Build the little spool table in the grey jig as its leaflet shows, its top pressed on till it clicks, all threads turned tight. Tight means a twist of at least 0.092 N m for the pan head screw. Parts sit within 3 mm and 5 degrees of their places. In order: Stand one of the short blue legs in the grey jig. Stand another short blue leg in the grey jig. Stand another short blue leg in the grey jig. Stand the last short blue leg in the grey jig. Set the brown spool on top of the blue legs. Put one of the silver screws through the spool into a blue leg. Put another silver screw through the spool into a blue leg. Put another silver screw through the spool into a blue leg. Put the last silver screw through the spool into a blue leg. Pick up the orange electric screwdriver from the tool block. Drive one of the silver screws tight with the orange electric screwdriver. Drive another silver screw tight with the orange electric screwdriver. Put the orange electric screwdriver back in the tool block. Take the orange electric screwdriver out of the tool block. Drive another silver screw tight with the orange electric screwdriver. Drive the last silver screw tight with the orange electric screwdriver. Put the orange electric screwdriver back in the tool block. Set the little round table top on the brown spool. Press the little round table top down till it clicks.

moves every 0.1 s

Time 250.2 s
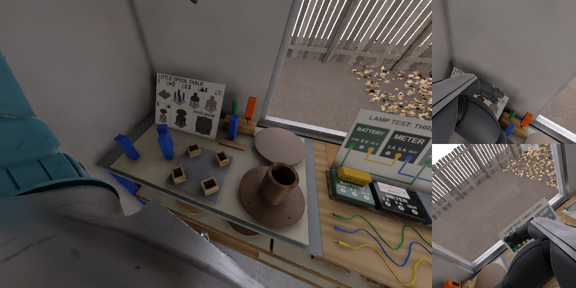C548 R629501281440541568580537548096t515488623i521606624m504606625e627534197 L493498357576564511536472411096t515512623i521394624m504394625e407501314 E533548

R497495500502499505500 L492505503501498500500t500498501i500502501m500502500
R494489500505498511500 L482510507502495499500t500493501i500507501m500508500
R490482499508496518500 L470516511503491499500t500489501i500511501m500512500
R488477499511495524500 L462520515503489499500t500488500i500513500m500512500e479531498
R487475499512494528500 L458524516504488499500t500488500i500511500m500512500e478537497
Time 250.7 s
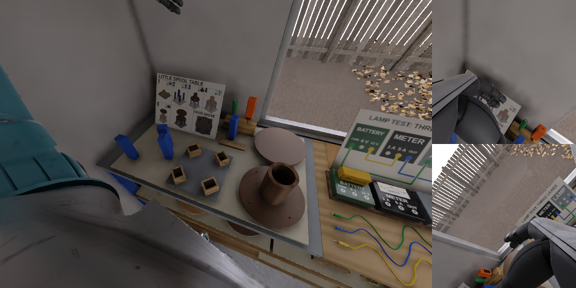C548 R624492280428512568563551558096t515488623i521606624m504606625e627535198 L480505363575561524548475416078t515500624i521408625m504406625e400510313 E533548

R487474499512494529500 L457526517504487499500t500488500i500511500m500512500e478540495
R488473498512494530500 L456528516504487499500t500497500i500501500m500501500
R489474497511493530500 L456529515504487499500t500487500i500508500m500503500
R490476496510493530500 L458531513504487500500t500498500i500502500m500502500
R492477496510493530500 L459533512503487500500t500496500i500504500m500505500
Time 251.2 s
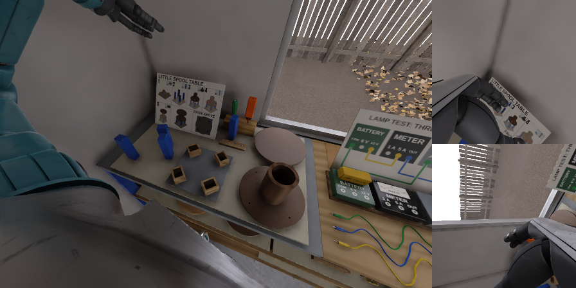C548 R618476278428459556523562575096t515488623i521606624m504606625e627542199 L456521371568558546566481427057t515488624i521417626m504415625e390533309 E533548

R495478495510493530500 L461535511503487500500i500502500m500505500
R497478494509492531500 L462537509502488501500t501485498i500510499m500504499
R500479492508491531500 L463538507502488502500t500499500i500501500m500502500
R502481491507490530500 L465541505502488502500e494538476
R505483490506490530500 L468543503502489502500e495536472
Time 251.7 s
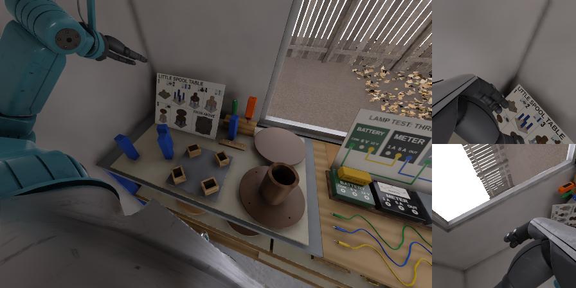C548 R618464274453421540482553583096t515488623i521606624m504606625e626550201 L438539375556556561579484441049t516484624i521420625m504419625e386555299 E533548

R509483488505489530500 L470545500501489502500e497534470
R511485487504488530500 L473546498501489502500t500502500e499532469
R513488488504488530500 L475548495501489502500e500529467
R514491489504488529500 L479550492501490503500e501525466
R515493489504487529500 L484551490500490503500e502522467
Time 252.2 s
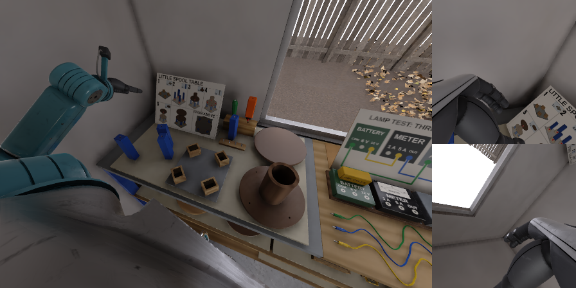C548 R627456267500404526439521576096t515488623i521606624m504606625e624557201 L422566374539557572591490459054t515488624i521419626m504419625e385572282 E533548

R516495489504487530500 L489551487500490503500e504519470
R517498491504487530500 L493551485500490503500e506517473
R518500491503486529500 L499551482500490503500e507516476
R520502492503486528500 L506550480500490503500e510517482
R521506493503486528500 L515548478500490504500e514520491
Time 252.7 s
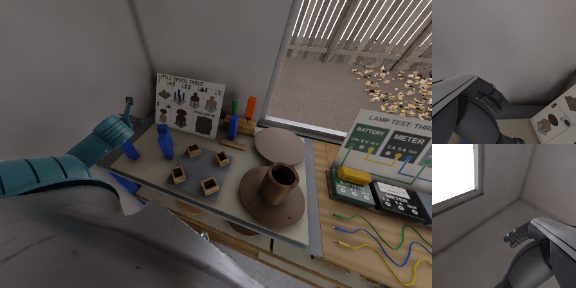C548 R638456262544414527422478558096t515488623i521606624m504606625e623561197 L421594365522558578597495476054t515488624i521419626m504419625e389582268 E533548

R521508494504485529500 L524543478501489504500e519524500
R522510495504485529500 L531536480501489503500e532534505
R521512495503486528500 L535529483501489502500e548545500
R521514496503486528500 L533520488501491501500e551542496
R519515496504486529500 L525512493500494501500e542529496
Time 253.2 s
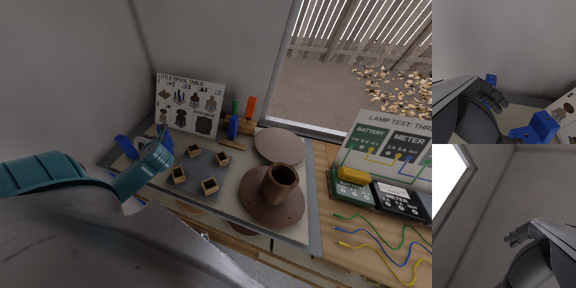C548 R651463260573444539432435535096t515488623i521606624m504606625e622563191 L436609356505557582600499495054t515488624i521419626m504419625e407600268 E533548

R518517497504486529500 L513506497500497501500e523514497
R516519498504486529500
R514522499504486529500
R513524500504487529500
R512525500504488529500
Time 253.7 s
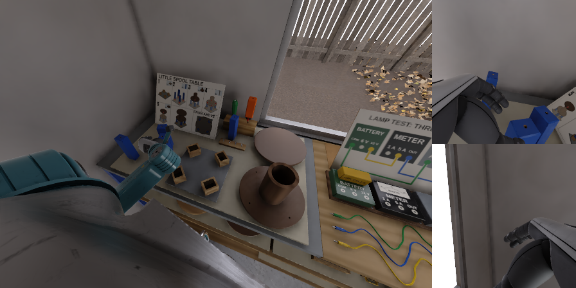C548 R659476260581483556470406516096t515488623i521606624m504606625e621564186 L438610356503557582600500496054t515488624i521419626m504419625e413604267 E533548

R511527501504488530500
R508530502504488530500
R507531502504489530500
R504532501503490530500
R501533501503490531500
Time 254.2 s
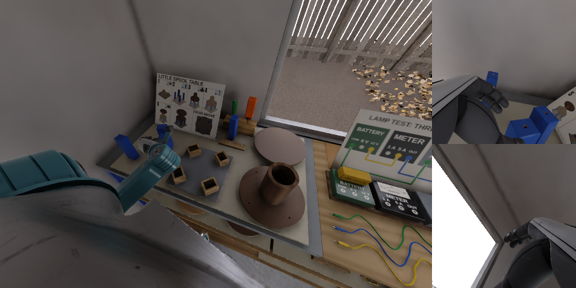C548 R662494261566521572522403508096t515488623i521606624m504606625e619567184 L438610356503557582600500496054t515488624i521419626m504419625e413604267 E533548

R499535500503491531500
R497535500502492531500
R495536499501493532500
R492536499501494532500
R489537498501495532500
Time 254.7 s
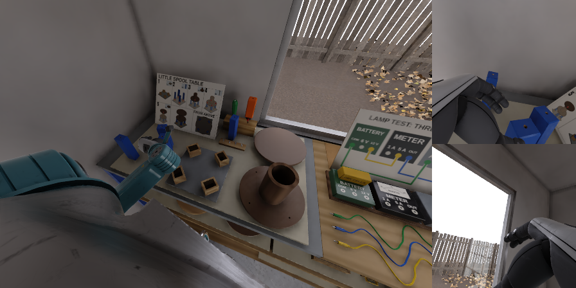C548 R658514262535548581571430511096t515488623i521606624m504606625e617572184 L438610356503557582600500496054t515488624i521419626m504419625e413604267 E533548

R488538497500495532500
R486538497499495532500
R484538497498496532500
R483538497498496531500e495507498
R485535496498497529500e495508498
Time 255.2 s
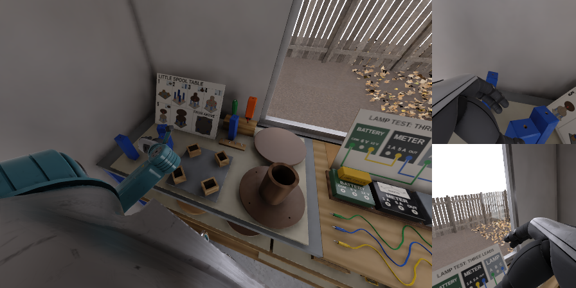C548 R649533260500558581595476518096t515488623i521606624m504606625e614577185 L438610356503557582600500496054t515488624i521419626m504419625e413604267 E533548

R488528497499498522500
R492519498499498515500
R496509499499499508500
R499503500
hold
hold
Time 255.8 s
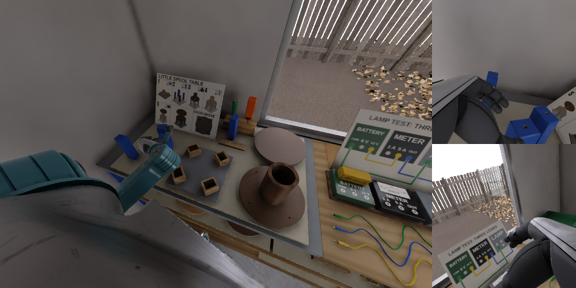C548 R645542259483557580598500520096t515488623i521606624m504606625e613579185 L438610356503557582600500496054t515488624i521419626m504419625e413604267 E533548

hold
L500507503t500499500
L500515506t500495500i500503500m500502500
L500521509t500498500i500502500
L500524511t500498500m500501500
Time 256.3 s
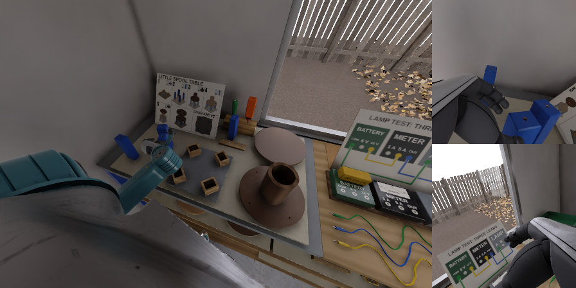C548 R645542259484557580598500520096t515488623i521606624m504606625e613579185 L438616358503557582600500496050t515485624i521421626m504420625e414604266 E533548

L501523512t500494499i500504499m500503499e504502505
L501521513t500496500i500505500m500505500e504502508
L500517514t500496500i500505500e505502509
L500512512t500497500i500504500m500504500e505501508
L500506507t500497500i500505500m500505500e503500505
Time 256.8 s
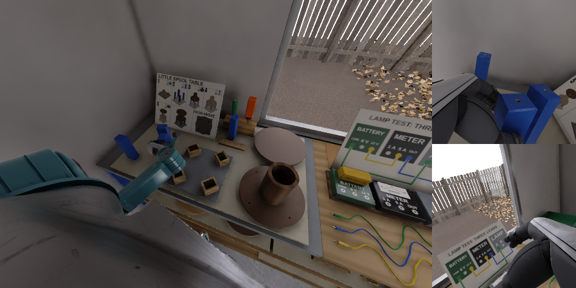C548 R645542259484557580598500520096t515488623i521606624m504606625e613579185 L438625365503557582600500496039t515480624i521427625m504425625e417605270 E533548

Lt500497500i500505500m500505500e501500502
L500500500500499500500t500497500i500504500m500505500
Lt500497500i500505500m500505500
Lt500496500i500505500m500505500
Lt499500500i500501500m499500500
Lt500494499i500502499m500500499
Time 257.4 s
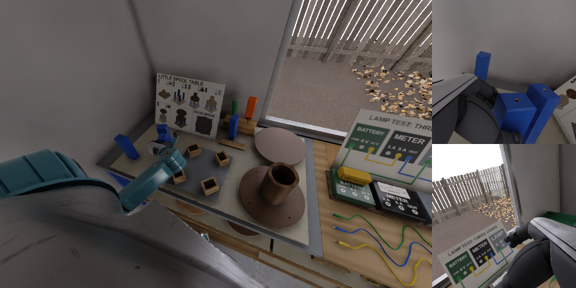C548 R645542259484557580598500520096t515488623i521606624m504606625e613579185 L438625365502557582600500497032t515479625i521432626m504431625e417605270 E533548

L500499500t501489498i500505499m500502499
L500491500t501486497i500507498m500504499
L500480500t501488497i500508498m500504499
L500469500500501500500t501487497i500509497m500506498e495496508
L502462500500503500500i499509498e493495511
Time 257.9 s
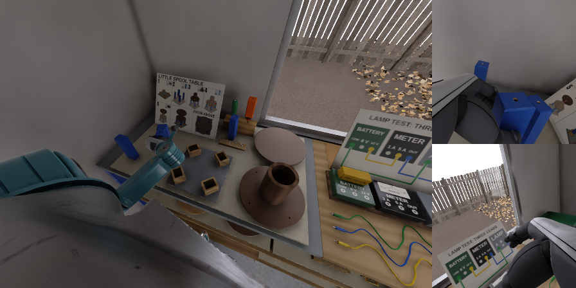C548 R645542259484557580598500520096t515488623i521606624m504606625e613579185 L438616365503557582600500496029t515476624i521432625m504431625e416605272 E533548

L508462502500510500500e488492510
L516467503500518500500e482488507
L521479504500524500500e476485502
L523490504500526500500e473483498
L524497504500527500500e473480498
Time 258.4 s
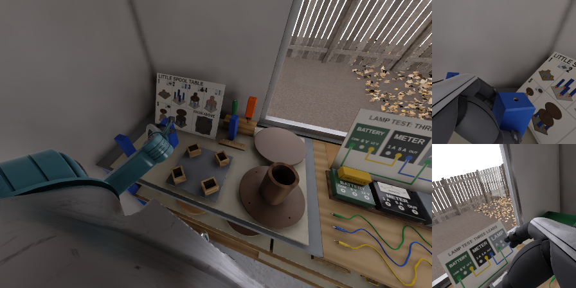C548 R645542259484557580598500520096t515488623i521606624m504606625e613579185 L449604367533558575592500460029t515476624i521432625m504432625e406599274 E533548

L524499505500527500500e473478500
L524499505500526499500e474476504
L524499505500526499500e475474508
L524499506501527500500e477472512
L523501506501527500500e479470516
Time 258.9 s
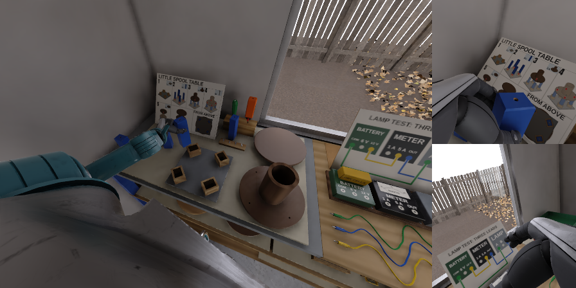C548 R645542259484557580598500520096t515488623i521606624m504606625e613579185 L464604369564557551562500422029t515476624i521432625m504432625e394586278 E533548

L521504506500524500500
L517508505500519500500
L511514503500512500500
L505516501500506500500
L501511500
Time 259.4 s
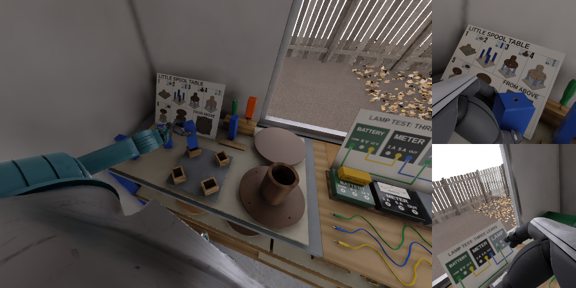C548 R645542259484557580598500520096t515488623i521606624m504606625e613579185 L470610370575557534541500409029t515476624i521432625m504432625e390578284 E533548

hold
L500500500
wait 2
L500501500
L501503500
L501504500
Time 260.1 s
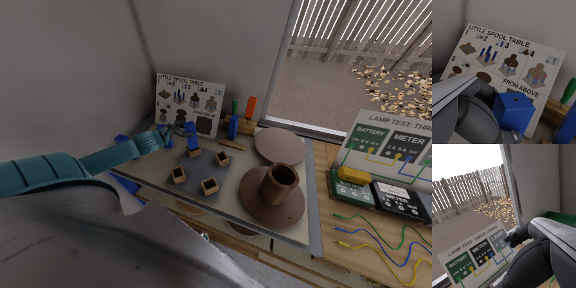C548 R645542259484557580598500520096t515488623i521606624m504606625e613579185 L471611370575557534541500409029t515476624i521432625m504432625e390580283 E533548

L500505500
L500505500
L500505500
L500505500
L500505500
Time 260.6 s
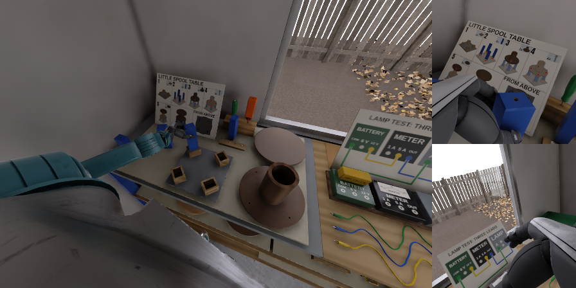C548 R645542259484557580598500520096t515488623i521606624m504606625e613579185 L471613370575557534541500409029t515476624i521432625m504432625e391581282 E533548

L500505500
L500505500
L500505500
L500505500
L500505500
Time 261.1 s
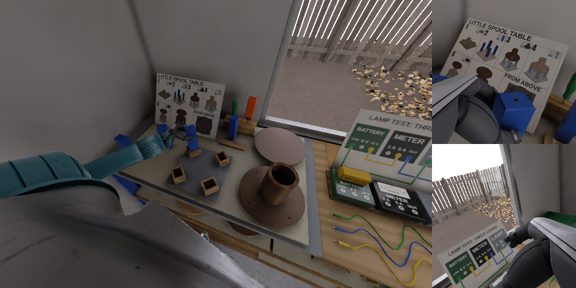C548 R645542259484557580598500520096t515488623i521606624m504606625e613579185 L471616370575557534541500409029t515476624i521432625m504432625e392583281 E533548

L500505500
L500505500
L500505499
L500505499e501501500
L500505500e501501500
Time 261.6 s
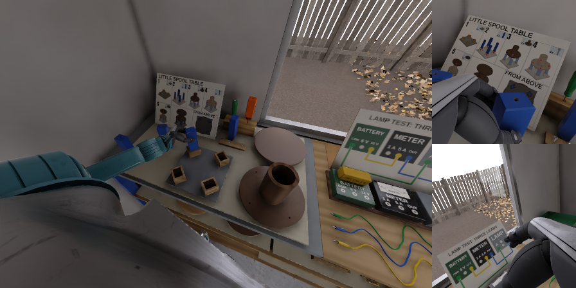C548 R645542259484557580598500520096t515488623i521606624m504606625e613579185 L471619370575557534541500409029t515476624i521432625m504432625e393584281 E533548

L499505501e501501500
L499505500e502502499
L500505499e502503499
L500505500e502503499
L500504500e502502499
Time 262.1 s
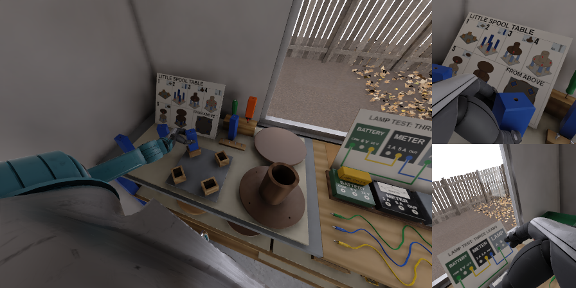C548 R645542259484557580598500520096t515488623i521606624m504606625e613579185 L471622370575557534541500409029t515476624i521432625m504432625e394586280 E533548

L500502500e501501500
hold
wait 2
Lt501490498i500507498m500503499
Lt500497500i500502500m500501500
Lt500501500i500499500m500499500
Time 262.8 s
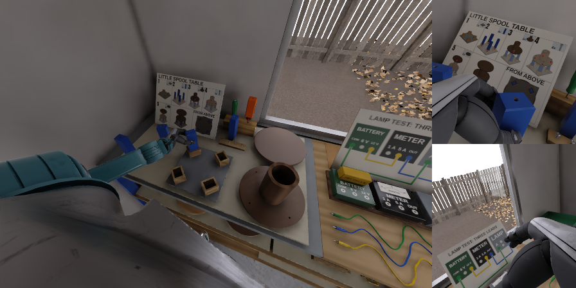C548 R645542259484557580598500520096t515488623i521606624m504606625e613579185 L471622370575557534541500409030t515477624i521432625m504432625e394586280 E533548

Lt500501500i500498500m500499500
Lt500502500i500498500m500498500
Lt500502500i500498500m500497500
Lt500505500i500494500m500494500
Lt500505500i500493500m500494500
hold
